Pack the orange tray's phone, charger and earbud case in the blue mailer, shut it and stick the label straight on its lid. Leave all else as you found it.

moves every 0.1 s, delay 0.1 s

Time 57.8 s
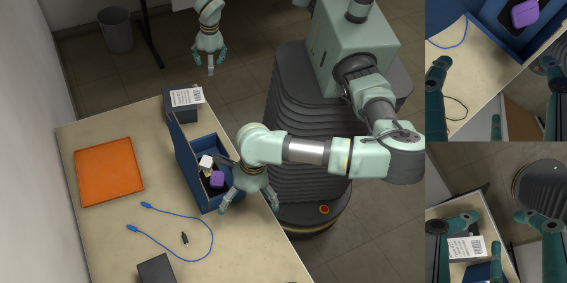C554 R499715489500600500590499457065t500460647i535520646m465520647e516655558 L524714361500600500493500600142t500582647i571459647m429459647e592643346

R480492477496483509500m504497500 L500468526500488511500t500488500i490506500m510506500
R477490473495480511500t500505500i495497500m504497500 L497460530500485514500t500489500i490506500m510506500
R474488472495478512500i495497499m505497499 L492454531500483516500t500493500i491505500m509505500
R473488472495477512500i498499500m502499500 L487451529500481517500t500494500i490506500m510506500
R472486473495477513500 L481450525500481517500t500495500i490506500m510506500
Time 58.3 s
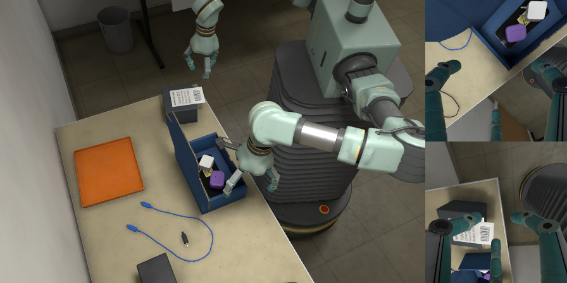C554 R492713481491599494597508476053t500466647i529517647m470517647e515653553 L522704369486599499478498598119t500568647i558466647m442466647e597641346

R471486473495477513500 L476451521501481517500t500494500i490505500m510505500e496481511
R471485473495478513500 L471453518501481518500t500493500i490506500m510506500e491481512
R471485474495478512500 L467455514501481518500t500492500i490506500m510506500e487481514
R471485474494478512500 L463458511500481518500t500492500i490506500m510506500e483479516
R471485474494477512500 L459461509500482517500t500492500i490506500m510506500
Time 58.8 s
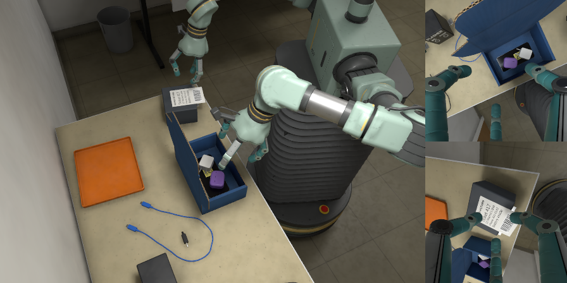C554 R478707468477596482597525508051t500467647i529517647m471517647e514653546 L511684377463593492453489588086t500557647i542476647m458476647e595631351

R471485474494477513500 L455465508500482517500t500491500i490506500m510506500
R471485474495477513500 L452469506500482518500t500492500i489506500m511506500
R472485473495478513500 L449475504500481518500t500489500i489506500m511506500
R472486472495478512500 L448481503500482518500t500488500i489506500m511506500
R473487471495478512500 L453486503501484515500t500488500i489507500m511506500
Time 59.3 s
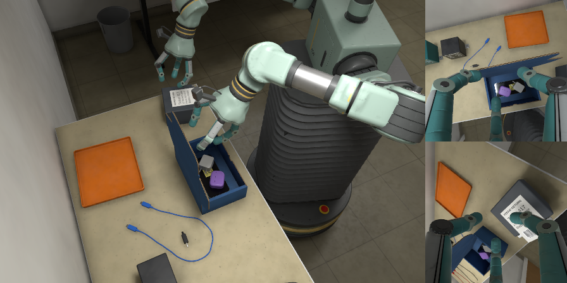C554 R468702459470590469586539531051t500467647i529517647m471517647e513655542 L494672379448583482438478575058t500545647i529483647m471483647e588625358

R474489470494478512500 L462491503500487513500t500487500i489507500m511507500e470497515
R476490468494477513500 L476494502t500487499i488507499m512507499
R478493467494477513500 L488497502500496505500t500487499i490506499m511506499
R481496465494477513500 Lt500487499i494503499m506503499
R484499463495478513500 Lt500488500i496502500m504502500
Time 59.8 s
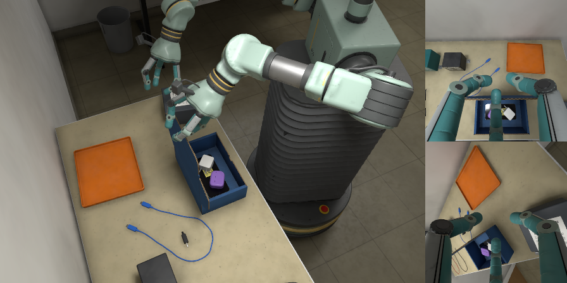C554 R457699446469583453566554552051t500467647i529517647m471517647e512660533 L479669379439575473431467565020t500525646i513493647m487493647e579622363

R488504462495478513500 Lt500489500
R492507462495478512500 Lt500495497i489506494m511506494
R495510465495479511500 Lt500498500i499500500m501501500
R499511470495482510500 Lt500494497i491505495m508505495
R501507480496488507500 Lt500484492i481510486m519510486
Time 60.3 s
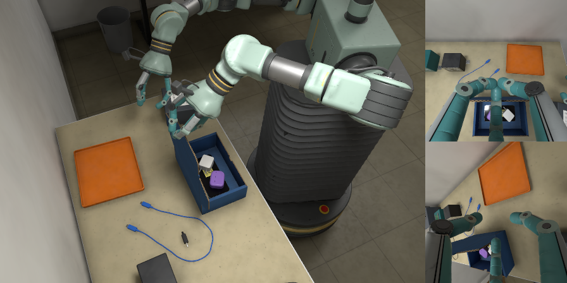C554 R452700430472574439539566564051t500467647i529517647m471517647e512667521 L479669379439574473431467564001t500512645i507497645m494497645e578623363

Lt500500501i502498501m498498501
R502500497 Lt500501501i499500500m501500500
hold
Lt500499500
Lt500500501i502498501m498498501
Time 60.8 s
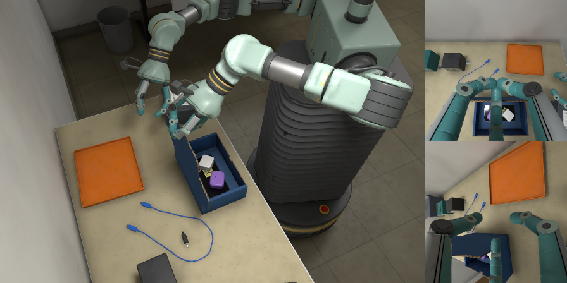C554 R452702425475571434528571565051t500467647i529517647m471517647e512671518 L479669379439574473431467564001t500510646i507497646m493497646e579623363

hold
hold
R502498502 L502497501
R503498502 L502497502
hold
L502497502
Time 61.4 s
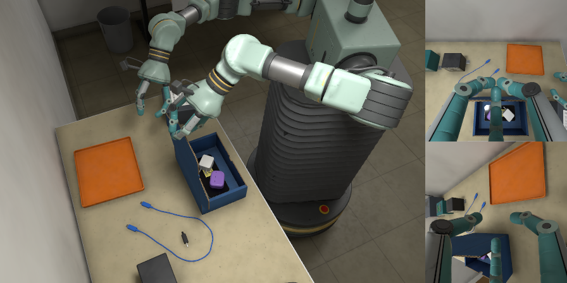C554 R452702425475571434528571565051t500467647i529517647m471517647e512671518 L479668379439574473431467564004t500510646i509495646m491495646e579622363

hold
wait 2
R501498500500500501500 L502508500
R501498499501500501500 L503517500
L509523502
R501499499 L517523505
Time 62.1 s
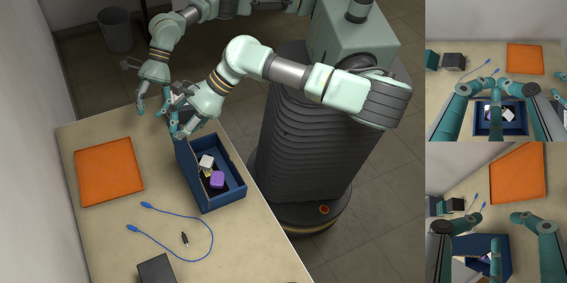C554 R452702425474571434528571565051t500467647i529517647m471517647e512671517 L480671379439574473431467564004t500510646i509495646m491495646e579624362

L524521509
L529519512
L529524513
L526530511m491495505
L520538508m487493507
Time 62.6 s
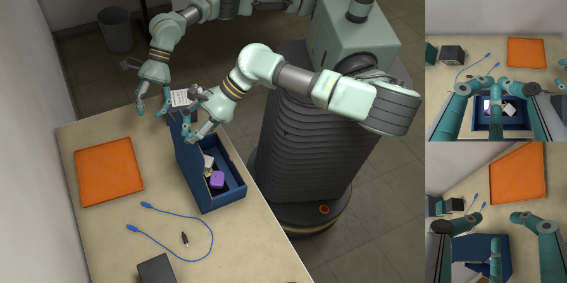C554 R452702424474571435527570566051t500467647i529517647m471517647e512671516 L489677383438573473432466565003t500512647i512493648m503501640e583625359

L515543505m480489512
L508547502m471484517
L502546499m468482518
L498538498m470483514e483518494
L497529499m479488507e484516495
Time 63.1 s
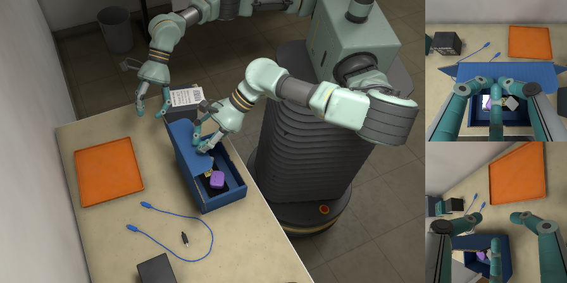C554 R451703424474571435528570566051t500467647i529517647m471517647e512671516 L492693384439574473431467564007t500511647i510494647m489495648e580630356

L502511501m485491505
L509490504t500504500i503498500m488492502
L519468504501500500500t500513500i511494500m489493498
L529454499503500500500t500523500i521488500m496497495
L536456481508499501500t500520500i524486499m499499494
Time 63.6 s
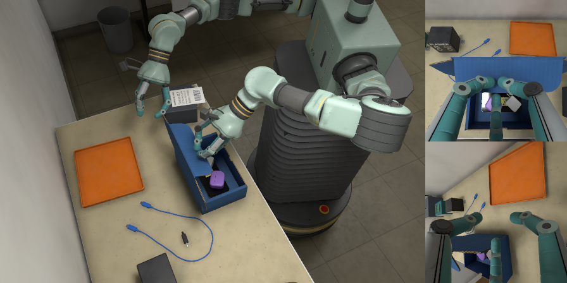C554 R451702424474571435528570566051t500467647i529517647m471517647e512670516 L495693384439574473431466564030t500518647i514492646m470483652e584630355

L539464462513499502500t500512500i515491500m502501496
L537476445517499502500i505497500e562563458
L533484436519500502500i498501501e553579460
L525491432520500501500e538584467
L517497431520500501500
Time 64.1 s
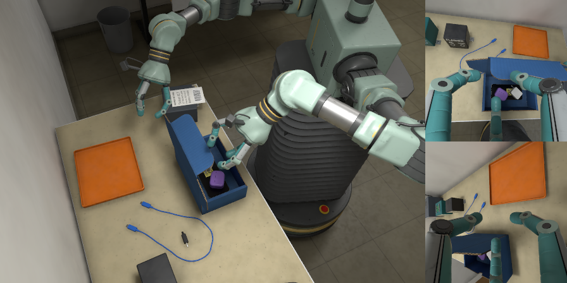C554 R452702424474571435527570566051t500467647i529517647m471517647e512671516 L507681370437576485431455557053t500534647i531482646m471483647e604645343

L504506432520500501500
L493515434520499501500
L479526440520499501500
L468534450520499502500
L460541464519498502500
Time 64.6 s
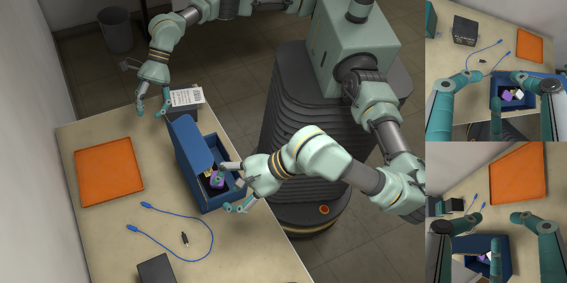C554 R451702424474571435528570566051t500467647i529517647m471517647e512671516 L508684345437577507432440542051t500534647i529483647m471483647e609669337

L457542478518498503500
L461537490515497503500
L469530498511498502500
L481519501507498502500
L491510502
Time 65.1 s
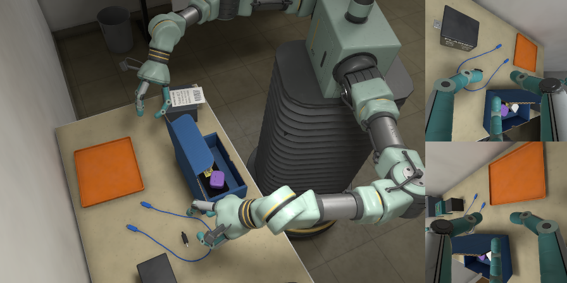C554 R451702424474571435528570566051t500467647i529517647m471517647e512671517 L492701336435572524433431525051t500534647i529483647m471483647e599662338

hold
hold
L501498502500500500500
hold
hold
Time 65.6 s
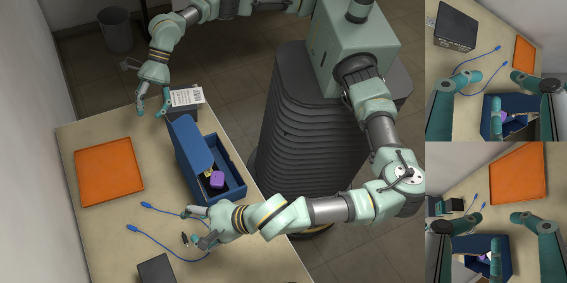C554 R452702424474571435528570566051t500467647i529517647m471517647e512670517 L490702336434571525433429523051t500534647i529483647m471483647e598662339

R509500497 L504499512
R517502493499499500500 L508500521
R526502494 L515501527
R532501497 L521500528
R535500500 L524499529
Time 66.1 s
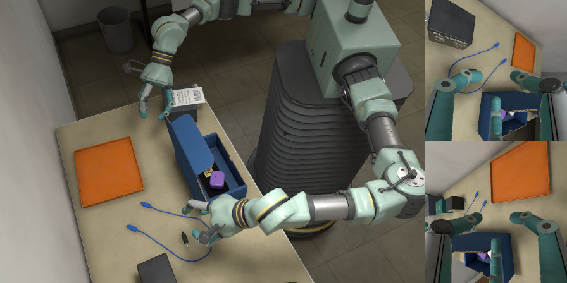C554 R455703422475571434527571565051t500467647i529517647m471517647e512671518 L492703340434571525433430523051t500534647i529483647m471483647e600664338

R538500497 L523499531
R537500492500498499500 L518499533501502500500m493501502
R533500486499495499500m490500503 L511500533501505500500m489500503
R523500483500489499500m486500503 L504501528501511499500m485501504
R512500485500483500500m488500503 L498501520500517499500m487501503
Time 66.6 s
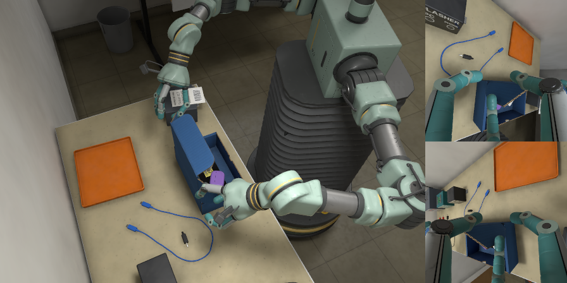C554 R469703420477571433525571566049t500467647i529517647m476519646e511670523 L499703352435571527434429525049t500534647i529483647m477480646e607674336

R506500485500479500500m490497501 L494499515500521500500m489503502
R506500486499477500500m492496501 L493499514500523500500m491504501
R513501489499480500500m495496500 L499500517500520501500m494504500
R521503493499485500500m497496500 L507503520500515501500m496504500
R528507498 L517507523m498504500
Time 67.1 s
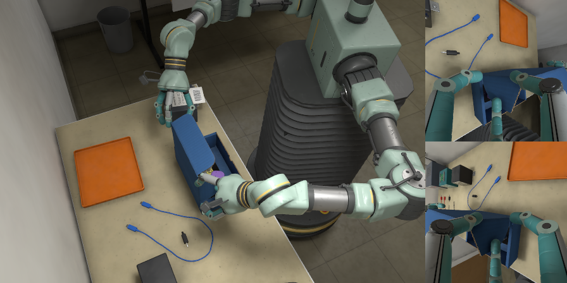C554 R471704415494571430509570571054t500467647i529517647m467518647e512672516 L497704357444572542441430541054t500533647i529483647m466482648e601664338

R533511502499496500500m500495500 L523510525m499504500
R533515506m501496500 L526515524m500504499
R531519507m501497500 L526519522m501503499
R528523508 L525523519e514560498
R526526509m500499500 L524525515m500501500e512560501
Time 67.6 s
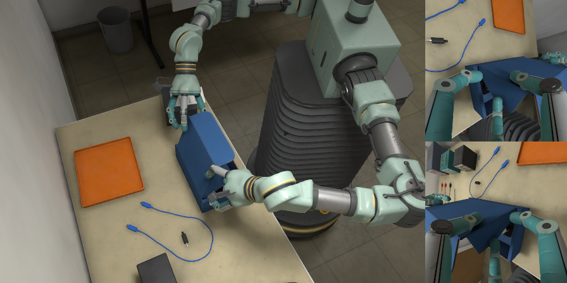C554 R482708415499571429503571570052t500466647i529517647m469515647e511676522 L504708365447571546445430545052t500534647i529483647m469485647e606674336

R522526509 L521526512t500499500e512551503
R518524508 L519523508500499499500t500504500i504498500m496498500
R513517506 L516507502500495497500t500512500i510494500m488494500
R507510503m500499499 L513489494499491494500t500514499m486493500
Rt500502500 L511471489499486490500t500508500m487493500
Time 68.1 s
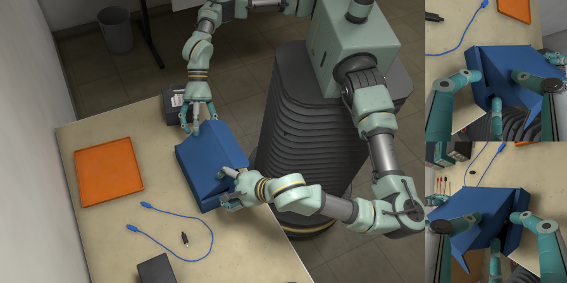C554 R490718418499570429503571570052t500465647i529517647m470516647e510682528 L512717369447571546444430545059t500539647i532482647m468482646e611694337

Rt500503500 L510463488498482488500t500501500m491496500
Rm499499500 L508463495498480486500m497498500
L506467503497479486500m504501500
Rt500504499 L504473512497479486500
L502477519497479486500m505502500
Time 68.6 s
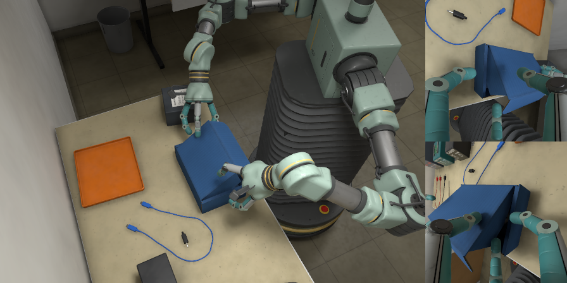C554 R490719418499570429503571570052t500465647i529517647m471517646e510683528 L515705366451581531424442530077t500545647i539478647m457476646e609681336

Rt500504499 L501480524498479486500
R501500501t500504499 L500481527498479486500
L499484528498479485500
L499487529498479485500
Rt500504499 L498491530498479486500
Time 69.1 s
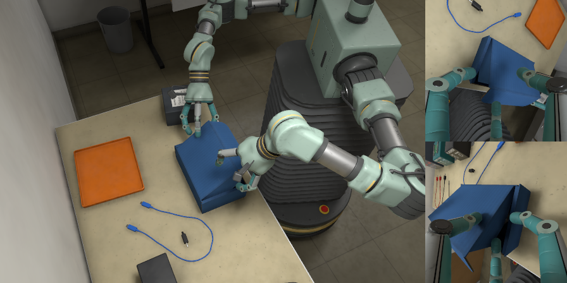C554 R491719418499570429503571570052t500466647i529517647m471517646e510683528 L515698374461591515409460507074t500545647i539478647m461478647e601656340

L498496531498479486500
Rt500505500 L497502532498479486500
L496508533498479486500e457464525
Rm500498501 L495513533498479486500
Rt500505499 L495516533498479486500
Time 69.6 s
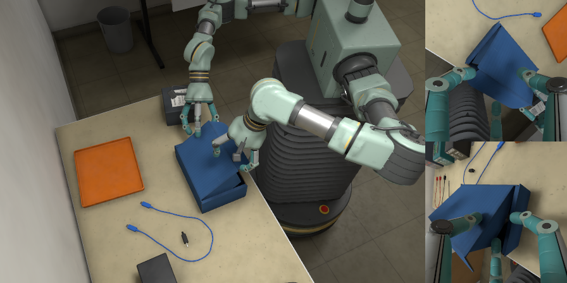C554 R491719418499570429503571570052t500466647i529517647m471517646e510683528 L514699385477597503404478482074t500545647i539478647m461478647e587639349

L495517530498481487500
Rm500498500 L496515527498483489500
L498510519
L500504511500494496500
Rm500498499
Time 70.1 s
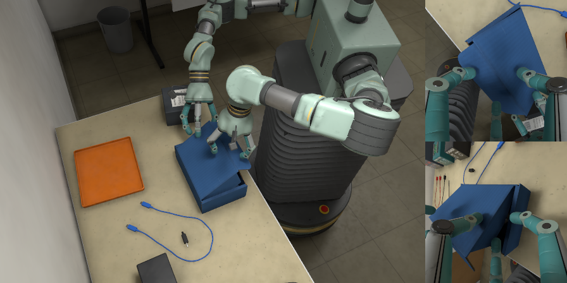C554 R491719418499570429503571570051t500467647i529517647m471517647e510682528 L513705395492600497408491461074t500545647i539478647m461478647e574633357

L501499502
Rt500504498
Rt500503498
hold
Rt500503499
L502503501
L502512503500500499500
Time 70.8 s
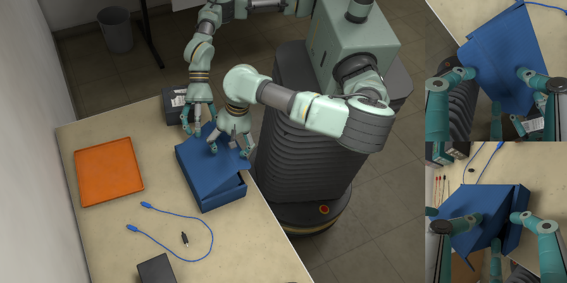C554 R491719418499570429504571570051t500467646i529517647m471517647e510682528 L513705396493600497409492460074t500545647i539478647m461478647e574633357

L502519503498500501500
L501520502495499507500
Rt500503500 L501518502493500514500
L501515501492500518500e505509492
Rm501498500 L500516501492500519500
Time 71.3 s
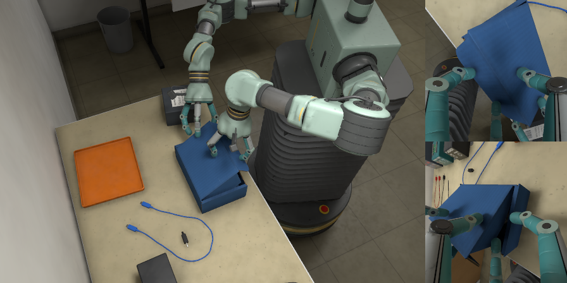C554 R490719418499571429504571570051t500468646i529517647m471517647e510682528 L513712396485599492410483460074t500545647i539478647m461477646e574635356

L497520499493500517500
L496522499495500512500
Rt500501500 L498521501498500505500
R500493504t500498501 L502518502502500497500t500499500
R498484509 L506514503505500489500
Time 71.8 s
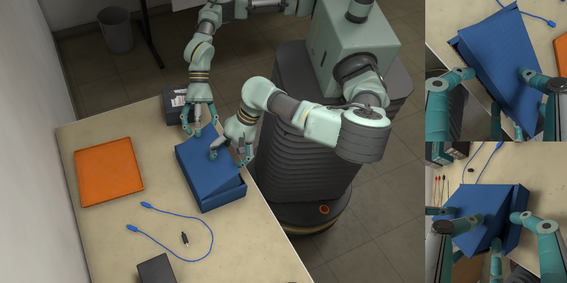C554 R490719418499571429503571571049t500469646i529517647m472518647e510682528 L511719396468594485414465462075t500546647i539477647m461477646e573639354

R495471517t500498500m499497499 L509511504507500483500
R493461525 L511509505509500480500m500502500
R494459530498503498500t500506500i492495500m507494500 L511510505509500479500t500498500m500501500
R498468532495507493500t500508500i491494500m509496501 L509512505509500480500
R503479531491510489500t500505500i495497500m505498501 L507512504507500484500
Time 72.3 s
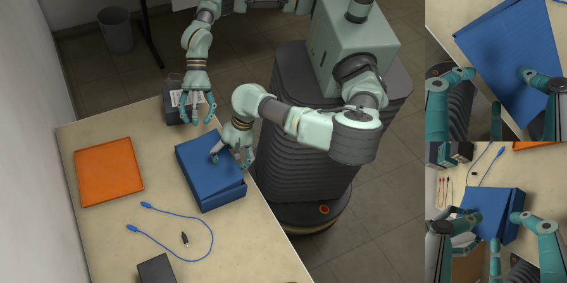C554 R488708426499570429505571570044t500470647i526515647m474514646e510676536 L514724397488599494409487460076t500547647i539477647m461478647e569640355

R507489529489513486500t500505500i496498500m504498500 L504508504505500490500t500496500
R509496528488514485500t500504499i495497498m504498498 L503499502t500496500
R510498527487514485500t500503500i498499500m502499500 L502487502
R511500527487514484500t500504499i494496498m506497498 L502473497t500492500i493504500m508504500
R511500527487514484500t500499500i501500500m499501500 L501461491t500488500i490506500m511505500
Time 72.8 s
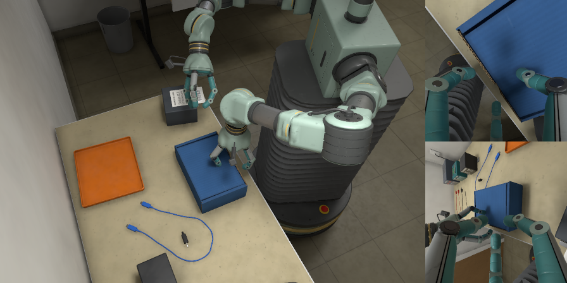C554 R490705435497560420527577558029t500477646i519511646m480511646e510682549 L516725398499600499409499459073t500544647i539477647m461478647e567641356

R511501527487514484500t500500501m499501500 L501459477t500488500i489506500m511506500e520490495
R512502526487514484500t500499501 L502467461t500488500i489506500m511506500e525498489
R512503525487514484500m499501501 L502477447t500488500i489507500m510506500e527505485
R511505525487515484500 L502485438t500488500i489507500m510506500e526509485
R511506525487515484500 L502488436t500488500i489507500m511506500e523509487
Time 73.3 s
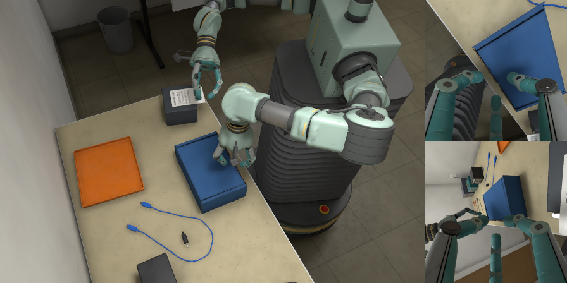C554 R494705445493547412553577536030t500477647i520511646m480511646e515693563 L516713388499600500409499459040t500527647i525485647m475485647e576639353

R510508525487515484500 L502490438t500495500m510506500e519509489
R510509525486514484500 L502491446t500495500i494503500m505503500
R510511524486514484500 L502493456t500499499i498501499m501501499
R510512523487514484500 L502495470t500491497i490505495m508505495
R509513523487515484500 L501496483t500499499i498501499m501501499
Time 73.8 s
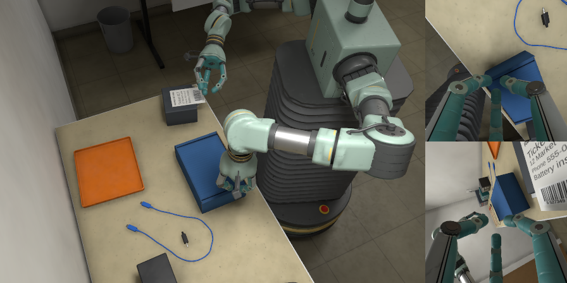C554 R497709455482532407575566508030t500477647i520511646m480512647e525711576 L516709363500600500409500459015t500515646i514492647m486492646e586642348

R509514522487515484500 Lt500493497i490505495m509505496
R508515522487515485500 Lt500489494i485509491m515509491
R508515522487515485500 Lt500484491i480512486m520511486
R508516521487514485500 Lt500506503i506496504m495497504
R508515519487514485500
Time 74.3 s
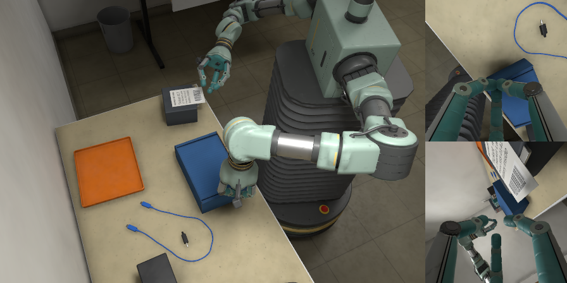C554 R500714463469521407586548482030t500477647i520511646m480512647e538728581 L516709360500600500409500459000t500508643i505497642m494497642e586642348

R507514517488513486500 Li507496504m494496504
R505511514491510489500
hold
hold
hold
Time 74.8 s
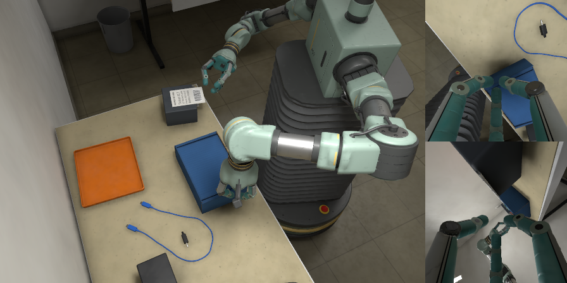C554 R501719468459515410588532466030t500477647i520511646m480512647e547739582 L516709360500600500409500459012t500514646i512493647m488494647e586642348

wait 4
R501499500
hold
hold
hold
R496506500
R491512499
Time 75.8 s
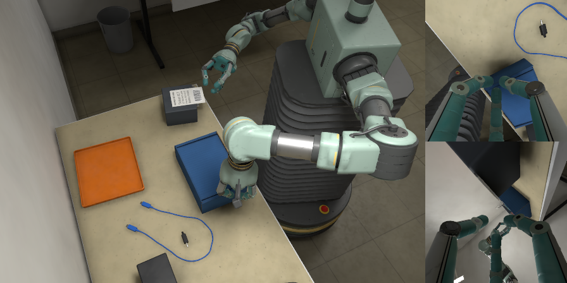C554 R501719468459515410588531465030t500477647i520511646m480512647e548739581 L516709360500600500409500459012t500514646i512493647m488493647e586642348

R487516498500499500500
R484516498
R483511498
R483506498t500505500i497499501m504498500
R484502498t500506500m504497500e489492497
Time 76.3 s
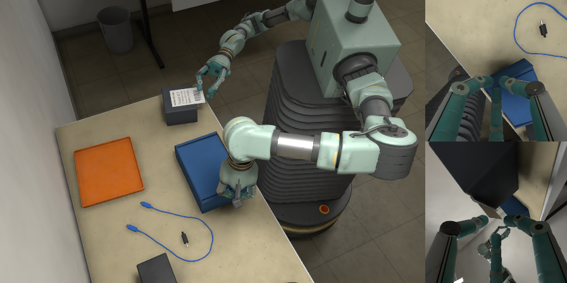C554 R495725467460515410589531466029t500478647i520511646m480511647e547739580 L516709360500600500409500459012t500514646i512493647m488493647e586642348

R485500498t500506500i496498500m505497500e489491497
R489500499t500506500i495497500m505497500e492493498
R494499500t500506500i495497500m505497500e495496499
R499500500t500506500i495497500m505497500
R501501501t500506500i495497500m505497500
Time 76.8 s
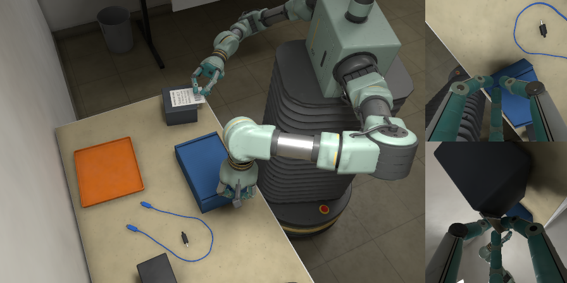C554 R491726466460515410589531466012t500488647i513508647m488507647e544737580 L516709360500600500409500459012t500514646i512493647m488493647e586642348

Rt500506500i495497500m505497500
R501501501t500506500i495497500m505497500
Ri494497499m505497499
Rt500504499i496497499m505497500
Rt500507496i492495495m507496496
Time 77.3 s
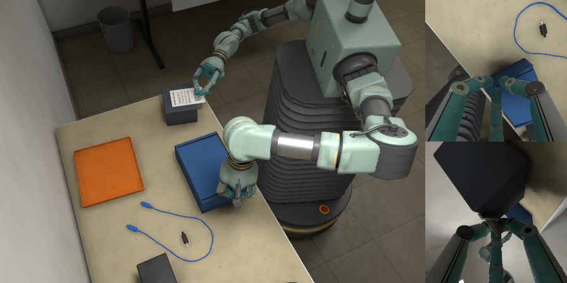C554 R491726466460515410589531465002t500492648i510506648m493504647e545737580 L516709360500600500409499459012t500514646i512493647m488493647e586642348

Rt500512493i486491491m512493492
Rt500516491i481489487m516491488
Rt500515491
Rt500515491i482489488
Rm514490489
R502498501
R502494501
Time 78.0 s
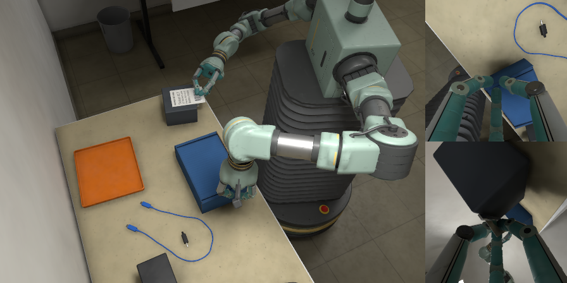C554 R491726466460515410588531465000t500494647i508505647m496504646e545737580 L516709360500600500409500459012t500514646i512493647m488493647e586642348

R502489501
R502485501
R502481501t500515492 L502498501
R502477501500500496500t500513493i485491490m513492491
R501472501501500491500t500512494i487492492m511493493
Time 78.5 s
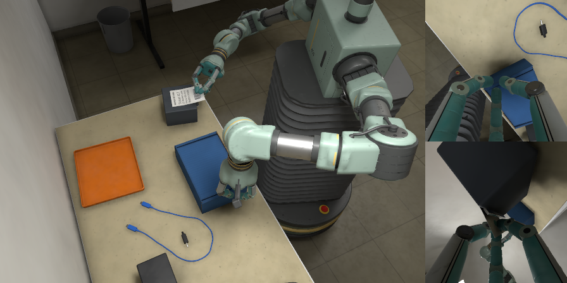C554 R491723466460515410589531466000t500494647i507505647m495503646e543736580 L516709360500600500409500459012t500514646i512493647m488493647e586642348

R500466501503500485500t500511494i488492492e474472497
R499462500504500480500e468463495
R499461497505500477500m511493493e465459491
R501463492505500477500e466460486
R504468480504498482500e467467475
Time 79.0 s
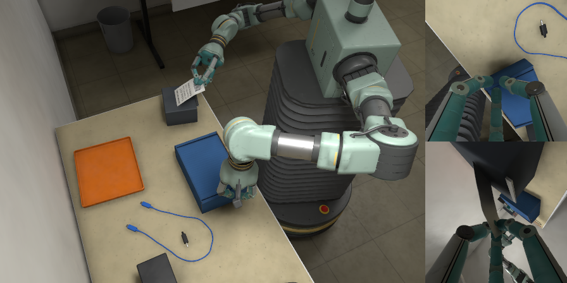C554 R490710466464527411593512466000t500494647i507505647m495503646e532723577 L516709360500600500409500459012t500514646i512493647m488493647e586642348

R507475467502496488500e470476465
R509484451501495494500
R510492439500494498500
R512496432500494500500
R512499429500493501500
